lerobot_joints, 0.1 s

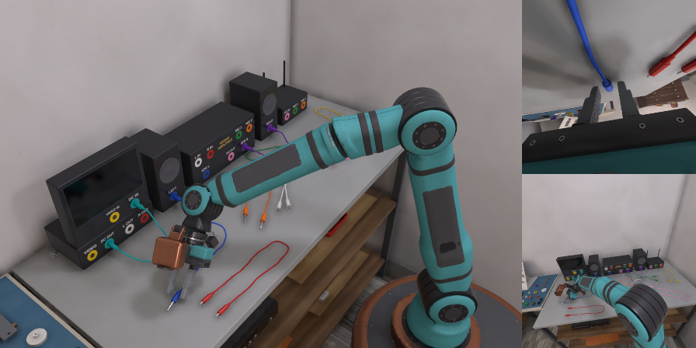R joints -33 12 108 54 55 -99, 594 519 21, -14 70 -70, -98 -19 0, 29. Camera -19 1035 955, 46 -66 -60, -83 -56 -2
{"j1.pos": -32.8, "j2.pos": 12.0, "j3.pos": 107.5, "j4.pos": 53.9, "j5.pos": 54.7, "j6.pos": -98.5, "grip.pos": 26}

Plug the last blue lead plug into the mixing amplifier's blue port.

{"j1.pos": -32.8, "j2.pos": 12.1, "j3.pos": 107.7, "j4.pos": 54.1, "j5.pos": 54.5, "j6.pos": -98.9, "grip.pos": 26}
